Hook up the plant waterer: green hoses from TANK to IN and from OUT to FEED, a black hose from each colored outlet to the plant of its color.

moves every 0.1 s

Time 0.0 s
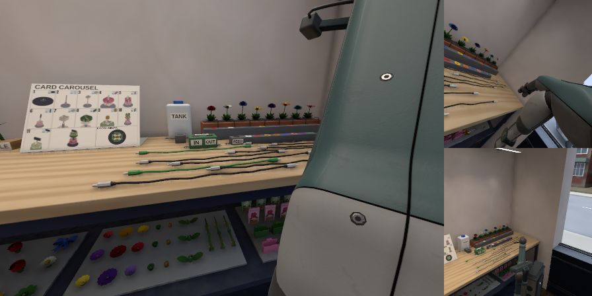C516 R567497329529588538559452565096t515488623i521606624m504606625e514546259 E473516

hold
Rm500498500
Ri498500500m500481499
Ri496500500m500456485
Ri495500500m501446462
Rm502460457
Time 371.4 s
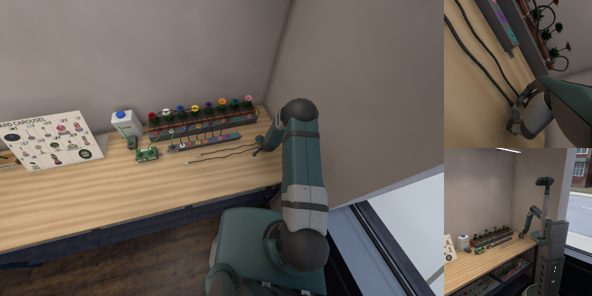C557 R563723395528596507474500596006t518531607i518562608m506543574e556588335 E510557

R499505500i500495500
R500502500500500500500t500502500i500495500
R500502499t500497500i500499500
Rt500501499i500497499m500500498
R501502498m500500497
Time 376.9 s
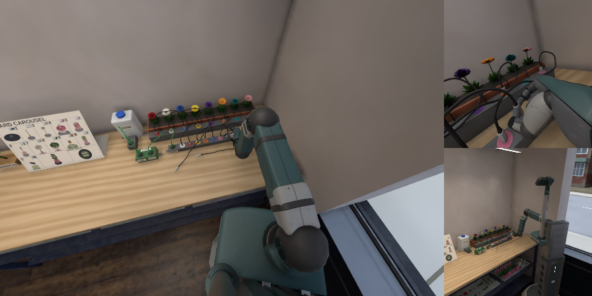C557 R508705412432551554561497579002t518534606i518557608m507545563e532597336 E510557

R500501500501501502500t501507497i502491495
R501503500503502505500
R501504501505502506500
R501504501505502507500
R501506500504501505500
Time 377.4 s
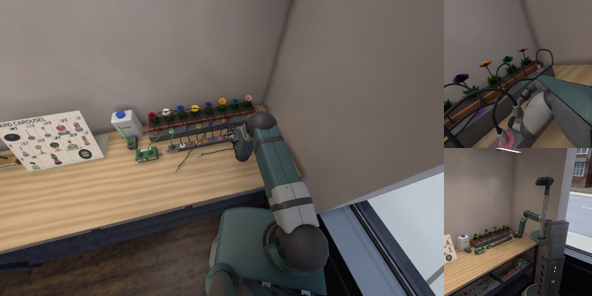C557 R508706413430540559563498577002t518534606i519557608m507545563e532602337 E510557

R501507500
R500507500
R500506500
R500507499
R501508499
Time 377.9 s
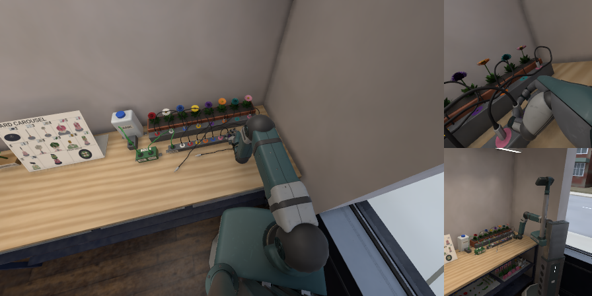C557 R508710413430539559563497577002t518534606i519557608m507545563e532607338 E510557

R501508499t501510496i502489494
Rt501512494i502488493
R500504499499500500500t500514493i501487492
Rt500515492i501485491
Rt501517490i501484489
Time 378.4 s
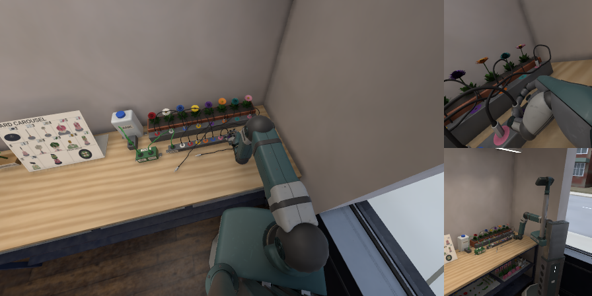C557 R508711412430539559564498577002t519534606i521557608m507545563e532608338 E510557

hold
R500503499t502518490i504482488
R500505498t501519489
R501507497i504482487
R501510497
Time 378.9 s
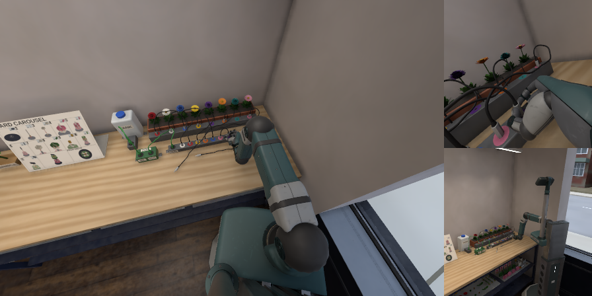C557 R508711413430539560564497577001t519534606i519557608m507545563e532609338 E510557

R501512497
R501514496
R500515496
hold
hold
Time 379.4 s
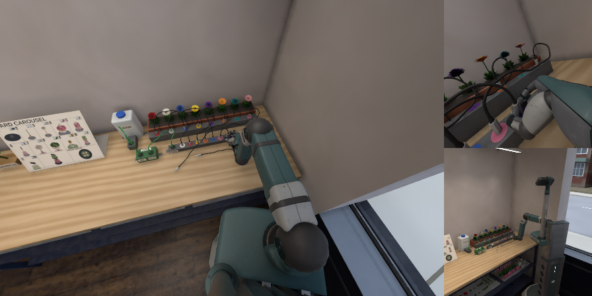C557 R508713413430539560563496577001t521535605i519557608m507545563e532611339 E510557

hold
R501507497
R501504497t499514493i502486491
R501501498t500505498i501495498
R501498498t500499500i499501500
